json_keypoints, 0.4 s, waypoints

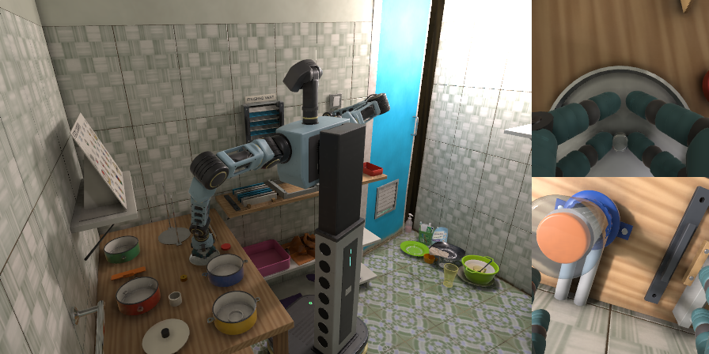R 302 -499 228, 0 0 -100, 0 100 0, 112, tips 19 -66 131, 19 66 131, -19 66 131, -19 -66 131. L 289 422 30, 43 -25 -87, -50 -87 0, 3, tips 19 12 129, 19 -8 126, -19 -13 131, -19 13 130. Base. Camera -751 1024 817, 67 -64 -37, -70 -71 -5
{"right": {"points": [301.9, -498.9, 347.9, 301.7, -564.8, 228.0, 301.7, -433.1, 227.8], "thumb": [18.5, -66.2, 131.0], "index": [18.6, 65.7, 131.2], "middle": [-18.6, 65.7, 131.2], "ring": [-18.6, -65.7, 131.2]}, "left": {"points": [236.9, 452.7, 133.5, 283.1, 412.4, 29.7, 294.5, 432.3, 29.6], "thumb": [18.6, 11.5, 128.8], "index": [18.6, -7.6, 126.5], "middle": [-18.6, -12.8, 130.7], "ring": [-18.6, 12.8, 130.4]}, "base": [0.0, 0.0, 0.000]}

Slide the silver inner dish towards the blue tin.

{"right": {"thumb": [18.6, -65.8, 131.2]}, "left": {"points": [236.8, 452.7, 133.6, 283.7, 413.7, 29.8, 293.7, 431.1, 29.8], "thumb": [18.6, -11.7, 113.4], "index": [18.6, 23.5, 102.3], "middle": [-18.6, 28.2, 99.3], "ring": [-18.6, -27.5, 99.2]}, "base": [0.1, -0.1, 0.000]}
